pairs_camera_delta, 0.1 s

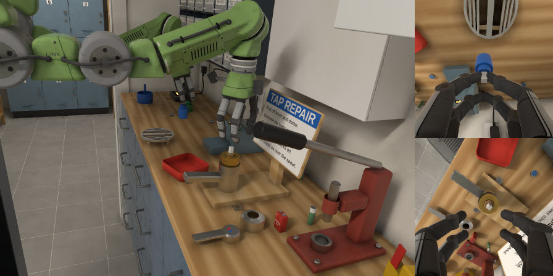R 72 -16 784, -6 92 38, 52 -30 80, 54, tips 18 -35 147, 18 35 146, -18 35 147, -18 -35 146. L -71 -140 1139, 23 87 44, -22 -39 89, 4, tips 18 10 146, 18 -10 146, -18 -5 145, -18 5 145. Base. Camera 477, 6 -92 -39

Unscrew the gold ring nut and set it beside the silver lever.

R: position x=-8 y=+9 z=+23 rotation rx=-0.1 ry=+8.2 rz=+3.7 grip=+1 thumb thumb_x=+0 thumb_y=+0 thumb_z=+0 index index_x=+0 index_y=+0 index_z=+0 middle middle_x=+0 middle_y=+0 middle_z=+0 ring ring_x=+0 ring_y=-1 ring_z=+0 | L: position x=+0 y=+0 z=+0 grip=-4 thumb thumb_x=+0 thumb_y=-22 thumb_z=-12 index index_x=+0 index_y=+32 index_z=-20 middle middle_x=+0 middle_y=+27 middle_z=-17 ring ring_x=+0 ring_y=-27 ring_z=-17 | base forward=+0 left=+0 turn_left=+0.0
